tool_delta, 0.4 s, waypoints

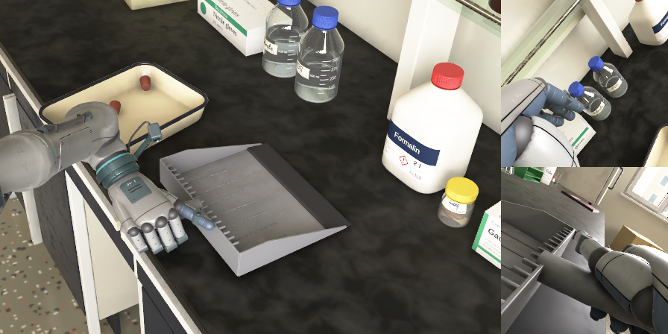R -70 792 746, 36 91 -19, 48 -36 -80, 0, tips 64 96 79, 21 35 76, 5 32 69, -11 29 63, -27 30 57. L -168 450 1151, 0 100 0, -96 0 -28, 93, tips 15 10 122, 21 -103 119, 4 -105 123, -13 -106 119, -28 -102 98. Camera 795, 3 64 77, 100 -5 0

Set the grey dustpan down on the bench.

R499498506500501500500t500499501i500500493m500501493r500501494l500501498 L500501500
